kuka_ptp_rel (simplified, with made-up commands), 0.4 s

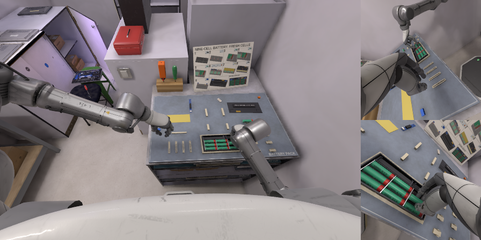R joints -7 25 -18 122 8 -88 24, 425 -318 52, -26 -9 -96, 97 -2 -26, 13, tips 16 36 134, 25 65 135, 6 65 135, -12 47 60. L joints 73 54 -109 126 50 -22 12, 444 68 147, 0 0 -100, 2 100 0, 12, tips 16 -36 134, 25 -65 135, 6 -65 135, -11 -44 71. Torso joints 915. Base. Camera 125 -3 751, 55 -2 -84, -4 -100 0

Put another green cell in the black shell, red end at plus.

R: PTP_REL {A1 -0.94, A2 0.26, A3 2.79, A4 -0.65, A5 5.40, A6 2.77, A7 -1.21}
R: GRIP(0.2)
R: SET_thumb({thumb_x -1.0, thumb_y -0.3, thumb_z 0.0})
L: PTP_REL {A1 0.02, A2 0.02, A3 -0.03, A4 -0.01, A5 0.04, A6 0.05, A7 -0.05}
